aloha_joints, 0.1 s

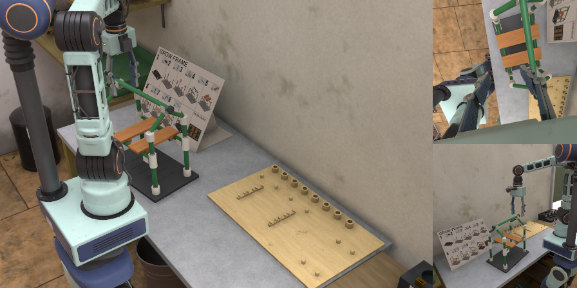R joints -51 -6 2 108 0 78 -47, 241 274 1244, 1 0 -100, 99 17 1, 70. Torso joints 425. Base. Camera -367 -1116 2012, 47 68 -56, 82 -57 -1
[-0.883, -0.109, 0.035, 1.885, -0.006, 1.361, -0.824, 0.51, 0.425, 0.000, 0.000, 0.000]

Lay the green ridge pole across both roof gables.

[-0.888, -0.121, 0.044, 1.890, 0.000, 1.373, -0.811, 0.51, 0.425, 0.000, 0.000, 0.000]
